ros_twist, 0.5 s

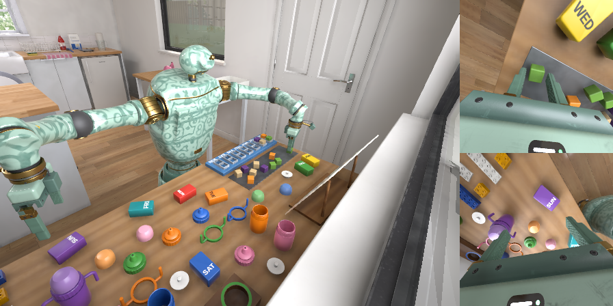R 417 -709 983, 1 1 -100, -87 49 0, 110. L 581 284 839, 0 0 -100, 22 -98 0, 40. Base. Camera 992 -730 1411, -54 66 -51, 76 65 4

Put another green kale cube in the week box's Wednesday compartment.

right_twist: {linear: {x: 0.000, y: 0.000, z: 0.000}, angular: {x: 0.00, y: 0.00, z: 0.00}}
right_gripper: {position: 0.110}
left_twist: {linear: {x: 0.000, y: 0.000, z: -0.018}, angular: {x: 0.00, y: 0.00, z: 0.00}}
left_gripper: {position: 0.022}
cmd_vel: {linear: {x: 0.000, y: 0.000}, angular: {z: 0.000}}
